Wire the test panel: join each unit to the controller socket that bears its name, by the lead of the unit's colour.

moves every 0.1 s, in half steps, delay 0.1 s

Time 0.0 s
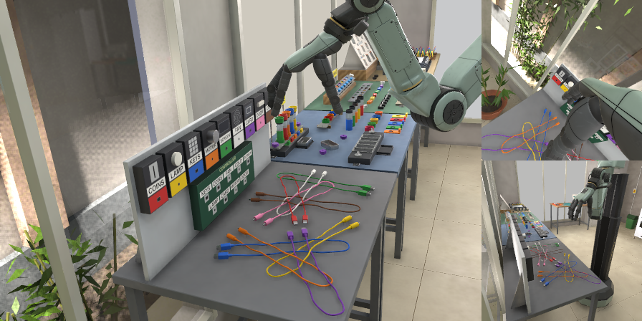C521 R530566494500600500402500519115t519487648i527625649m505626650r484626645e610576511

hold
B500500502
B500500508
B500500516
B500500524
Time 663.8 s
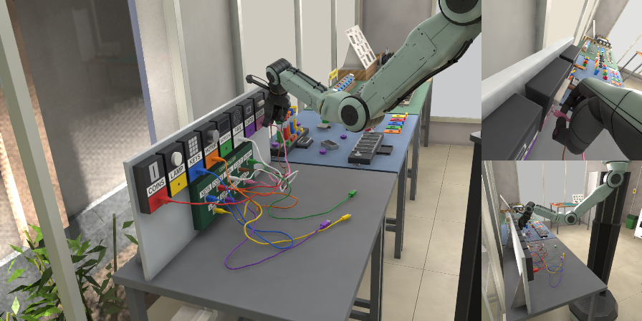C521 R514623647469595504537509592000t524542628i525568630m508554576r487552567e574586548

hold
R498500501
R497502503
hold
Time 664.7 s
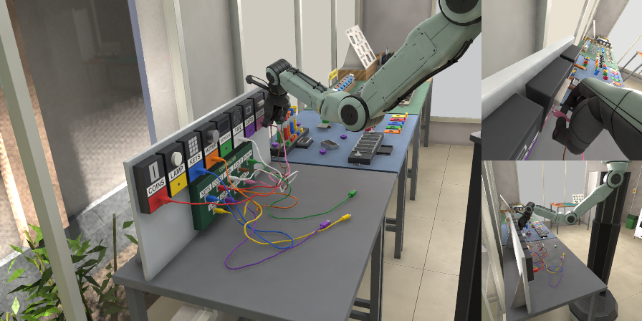C521 R513623647469595504537508593000t523542628i525567630m508554576r487552567e574586548

R494494499501502502500t504521488i505480487
R492494499503504503500t504522488i505479486
R489492499503508503500
R486492501504510505500
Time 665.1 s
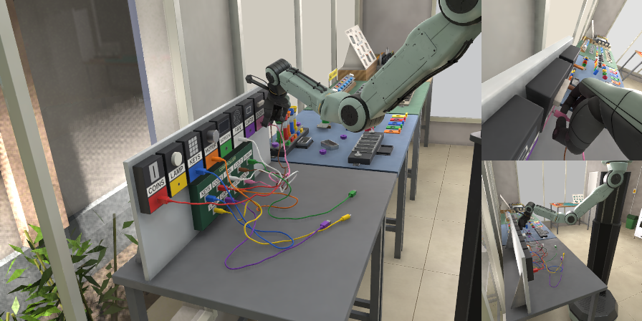C521 R513623647467594506540508591000t524542628i525568630m508554576r487552567e574586547

R481492502502508506500
R478494502501506504500
R477494503503504503500
R480496504
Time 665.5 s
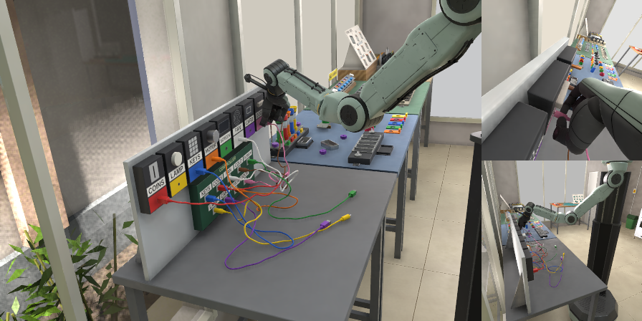C521 R512622648465593508545509589000t523542628i525568630m508554576r487552567e573585547

R480496504501502502500
hold
Rt504521488
R481498502
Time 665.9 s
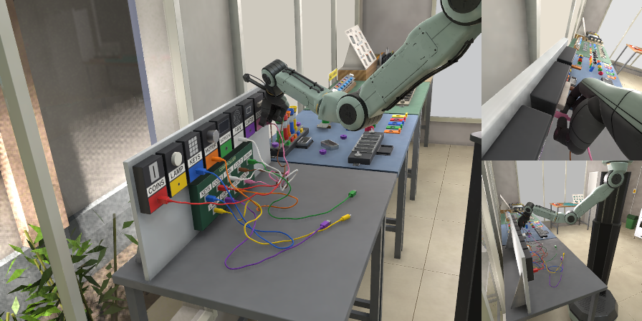C521 R511622648465593510547509588000t521543627i525568630m508554576r487552567e572585547

hold
R483498501t505519489i505479487
R484498500t504515492i503483490m500501499
R489498499t504511495i503487493
R494498499t503509496i502489494
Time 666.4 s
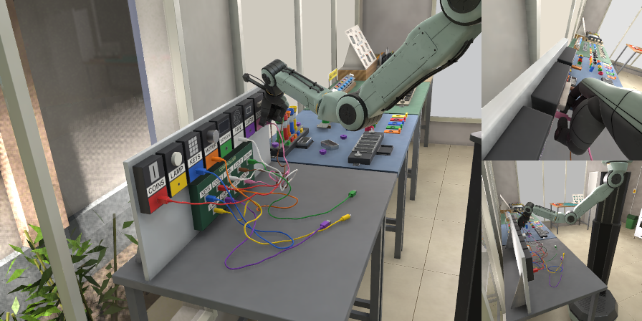C521 R511622648464593510547509588000t520543627i526568630m508554575r487552567e572585547

R499500498t503507497i500490495
R502500499t502506497i499492495
R505500496t502506497i500493496
Rt502506498i500494497
